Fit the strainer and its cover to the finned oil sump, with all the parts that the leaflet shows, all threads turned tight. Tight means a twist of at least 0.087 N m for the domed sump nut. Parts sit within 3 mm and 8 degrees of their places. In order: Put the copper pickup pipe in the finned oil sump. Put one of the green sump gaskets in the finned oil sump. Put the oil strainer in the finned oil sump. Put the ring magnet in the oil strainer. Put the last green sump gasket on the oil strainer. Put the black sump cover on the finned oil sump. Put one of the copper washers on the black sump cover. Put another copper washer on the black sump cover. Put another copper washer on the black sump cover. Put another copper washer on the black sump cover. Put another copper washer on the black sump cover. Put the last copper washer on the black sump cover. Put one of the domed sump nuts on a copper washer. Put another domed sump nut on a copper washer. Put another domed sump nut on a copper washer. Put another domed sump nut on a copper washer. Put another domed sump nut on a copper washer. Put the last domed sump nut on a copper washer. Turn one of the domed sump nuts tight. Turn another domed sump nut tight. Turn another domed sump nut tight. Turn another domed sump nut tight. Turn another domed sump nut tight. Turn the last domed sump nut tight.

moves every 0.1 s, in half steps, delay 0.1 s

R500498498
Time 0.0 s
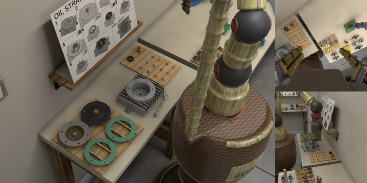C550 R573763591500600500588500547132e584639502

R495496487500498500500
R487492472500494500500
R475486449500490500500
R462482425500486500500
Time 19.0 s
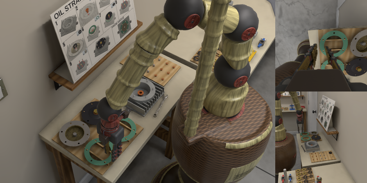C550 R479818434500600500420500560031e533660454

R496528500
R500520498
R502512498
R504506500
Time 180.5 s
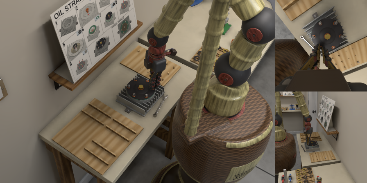C550 R522811517500600500454500589006e561647492

R502500498
R502500498
R504500498
R504500500
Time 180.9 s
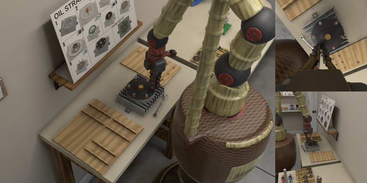C550 R522812517500600500454500589006e560648493

R504500500
R504500502500498500500
hold
hold
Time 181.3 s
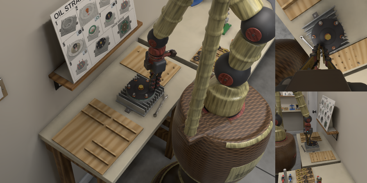C550 R522812517500600500454500589006e560648493

R502500500
hold
hold
hold
R504500500502550500500
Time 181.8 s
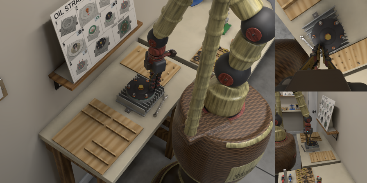C550 R522812517500600499454500589006e559648493

R504500500500600500500
R504500500500618500500
R504500498500620500500
R504500498500620500500
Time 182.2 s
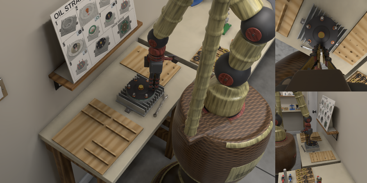C550 R522812517500600500510500599006e559648493

R504500498500612500500
R504500498500570500500
hold
hold
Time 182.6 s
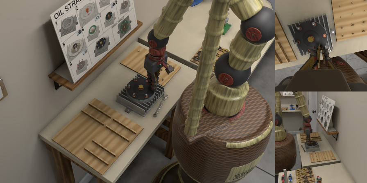C550 R522812517500600500575500567006e559648493

R502500500500502500500
hold
hold
R502498500
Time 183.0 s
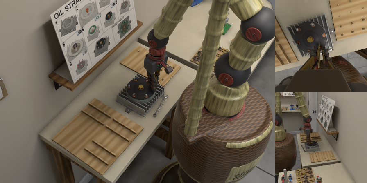C550 R522812517500600500576500565006e559648493

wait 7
R502498498500500500511
hold
hold
hold
hold
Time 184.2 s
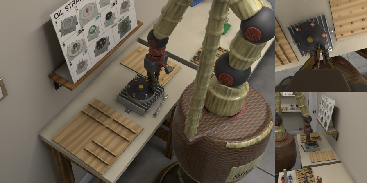C550 R522812517500600500576500565006e559648493

hold
R504496500
R504486502
R502472502502500500503
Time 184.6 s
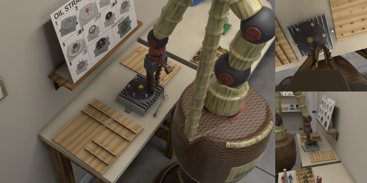C550 R522812517500600500576500565017e559648493

R504466521502498500500
R502470551500494500500
R508482577500492500500
R520500593500490500500
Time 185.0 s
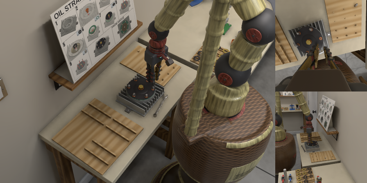C550 R523806524500600500574500567020e563645492

R530510596500490500500
R534514594502490500500
R534514594502488498500
R532514594502488498500
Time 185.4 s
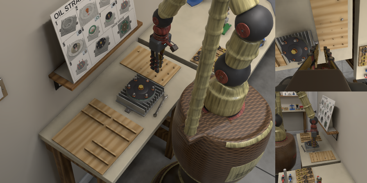C550 R527809542499600499570501572020e562648503

R523514597502488500500
R513516598504488500500
R498520594504490498500
R482524589502492498500
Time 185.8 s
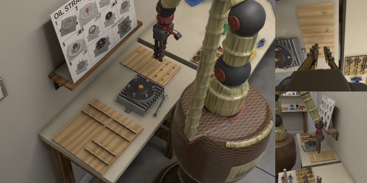C550 R532813566499600499562501578020e562653517

R472526569502494498500
R473526545502496500500
R479520524
R489516511
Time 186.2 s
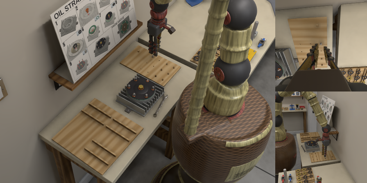C550 R526819580500600499559501581020e556661529

R498512504
R500506502
R500504500
hold
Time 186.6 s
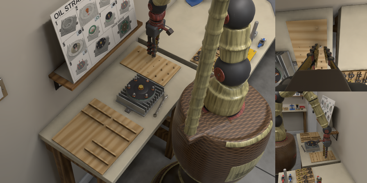C550 R525822581500600500559500581020e554664531

R502500498
hold
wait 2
R502502500
R502510498
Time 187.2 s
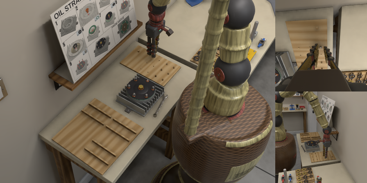C550 R525823581500600500559500581020e554664532

R502516498
R502516498
R504512500
R504508498
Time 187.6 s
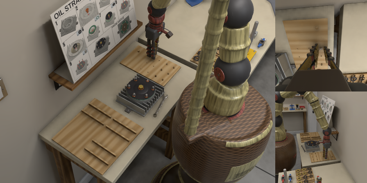C550 R525826581500600500559500581020e553666533

R502502498
hold
hold
R502498500500500500480
hold
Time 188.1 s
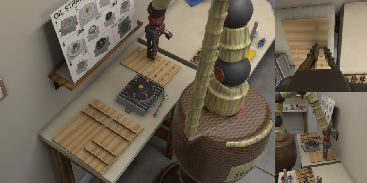C550 R525827581500600500559500581020e553667534

hold
hold
hold
hold
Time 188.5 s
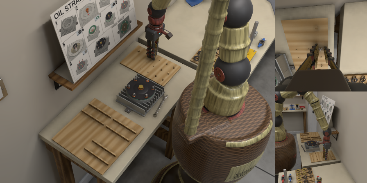C550 R525828581500600500559500581019e553667534

hold
hold
hold
hold
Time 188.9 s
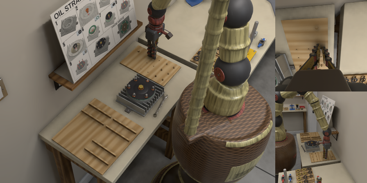C550 R525827581500600500559500581007e553667534

hold
hold
hold
hold
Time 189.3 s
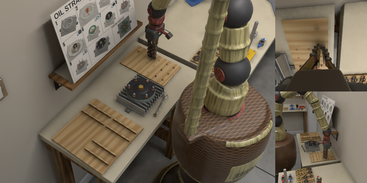C550 R525827581500600500559500581006e553667534

R506480497502496500500
R511462491502488500500
R523448470500472500500
R534446447498454500500
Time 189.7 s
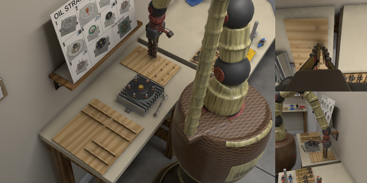C550 R526824580500600501556499583006e554664531

R526456426500442500500
R510470411500436500500
R488478404498432498500
R472478406498430498500
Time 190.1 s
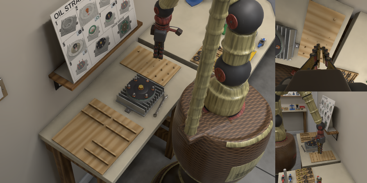C550 R530815565499600501518499598006e560655519

R462476409498430500500
R458474411498432502500
R457472413498436502500
R463474417498442500500
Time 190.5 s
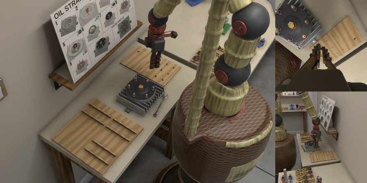C550 R523810545500600501466499594006e559650505

R473486433498454500500
R487500450496468502500
R495510471496482502500
R499514488498490502500
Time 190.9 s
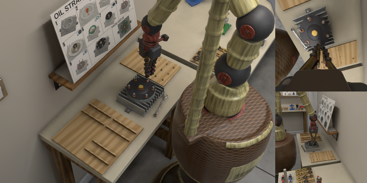C550 R516807530500600501436500576006e558647497

R500512496
R502506498
R502502498
R502500498
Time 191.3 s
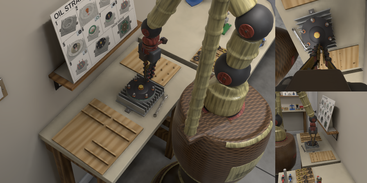C550 R516810529500600500432500574006e556649499

hold
R502498500
hold
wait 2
R504502498
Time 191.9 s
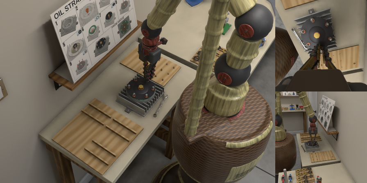C550 R516811529500600500432500574006e556649499

R504504498
R502504500
R502502500
R502500500
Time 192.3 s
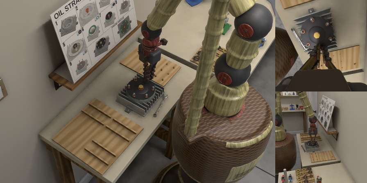C550 R516812529500600500432500574006e555650499

R502500502
R500500500
hold
R502500498
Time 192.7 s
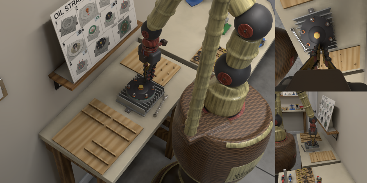C550 R516813529500600500432500574006e555650500

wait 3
R502498500
hold
hold
R504500500502550500500
R504500498500600500500
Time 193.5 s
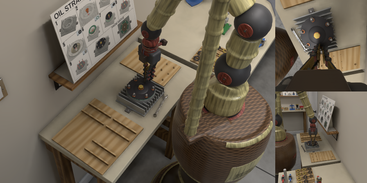C550 R516813529500600499432500574006e555650500

R504500498500618500500
R504500498500620500500
R504500498500620500500
R504500498500612500500
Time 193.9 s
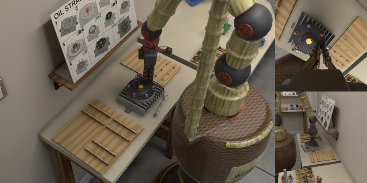C550 R516813529500600500495500600006e555650500

R504500498500570500500
hold
hold
R502500498500502500500
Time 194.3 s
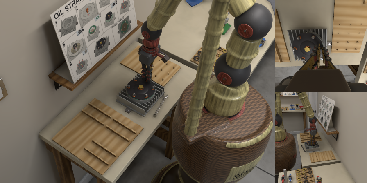C550 R517813529500600500556500583006e555650500

hold
hold
R502498498
hold
hold
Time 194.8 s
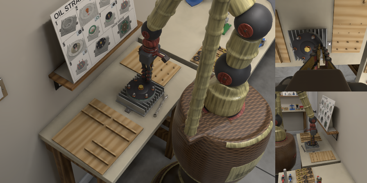C550 R517813529500600500557500582006e555650500

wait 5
R502496498500500500510
R502496498500500500507
hold
hold
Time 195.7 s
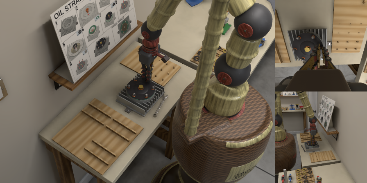C550 R517813529500600500557500582007e555650499

hold
R504498500
hold
R504494496
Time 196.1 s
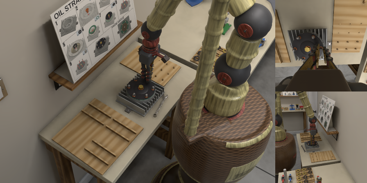C550 R517813529500600500557500582013e555650499

R507488489
R520488486
R535494490
R509498513500500502500
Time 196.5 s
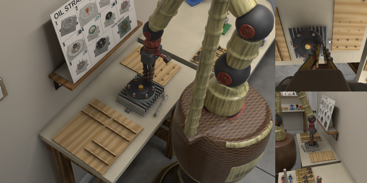C550 R519811527500600500557500582013e557649498

R460498538
R448498534
R480500498
R513500469
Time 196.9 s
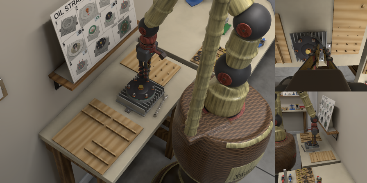C550 R513811531500600499557501582013e554650501

R530496463
R541498472
R542498488
R506498517
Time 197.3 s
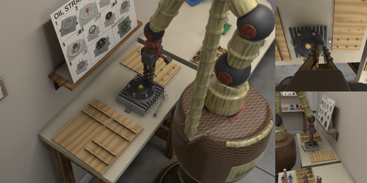C550 R520811526500600501557500582013e557648497

R455498545
R445500538
R480500498
R516500468
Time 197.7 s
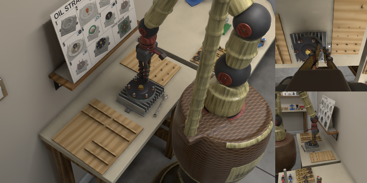C550 R513812531500600499557500582013e554650501

R530494463
R543498471
R544498487
R508500515
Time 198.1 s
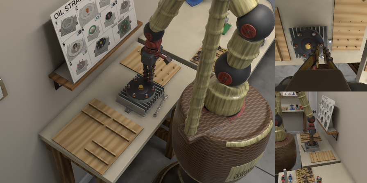C550 R518811526499600501557500582013e557648497

R453498547
R443498538
R480500498
R518500468
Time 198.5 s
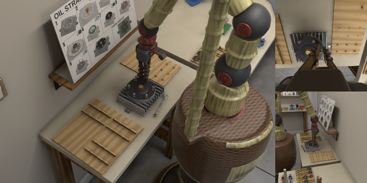C550 R513812531500600500557500582013e554650501

R532494463
R543496471
R544498485
R506498517
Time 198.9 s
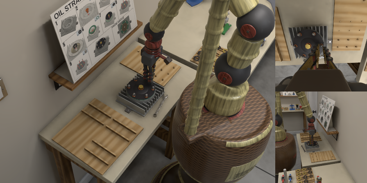C550 R520812526499600501557499582013e557649497

R455498547
R446500536
R480500496
R516500468
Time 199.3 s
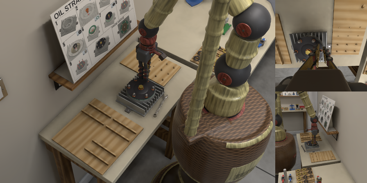C550 R513812531500600499557500582013e554650501

R530494465
R545498471
R548498483
R511498513
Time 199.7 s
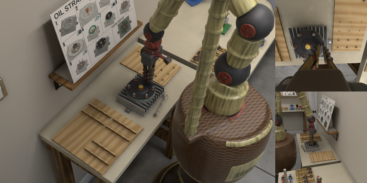C550 R520812526499600501557500582013e557649497

R453498547
R443500538
R480500498
R516500468
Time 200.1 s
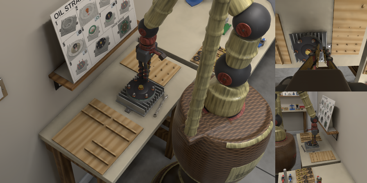C550 R513812531500600499557500582013e553650501

R530496463
R543498471
R546500485
R508498515
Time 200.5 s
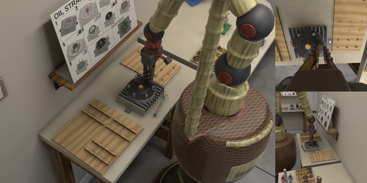C550 R520812526499600501557500582013e557649497

R453498547
R441498538
R478500498
R518498468
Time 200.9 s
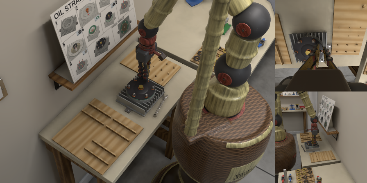C550 R513813531500600499557500582013e553651501

R532492463
R545496471
R557502478
R513502511
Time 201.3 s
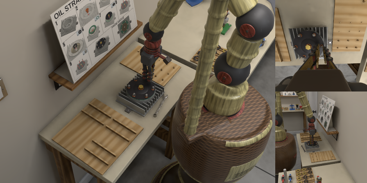C550 R519812526499600501556500583013e557649497

R453498547
R445498540
R487500505
R516500484
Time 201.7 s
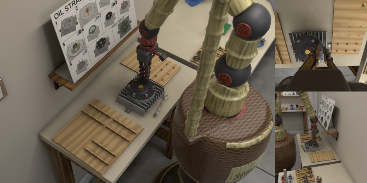C550 R514812531500600499557500582013e553650501

R520502482
R509500491
R502502498
hold
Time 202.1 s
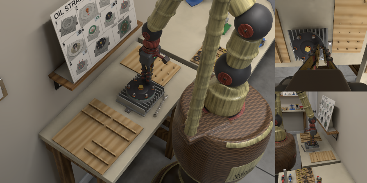C550 R517813528500600500557500582013e554650500

R502498502
R504496500500500500487
hold
hold
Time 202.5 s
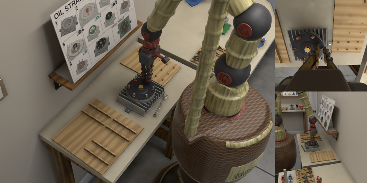C550 R516814529500600500557500582013e554650500

hold
hold
hold
hold
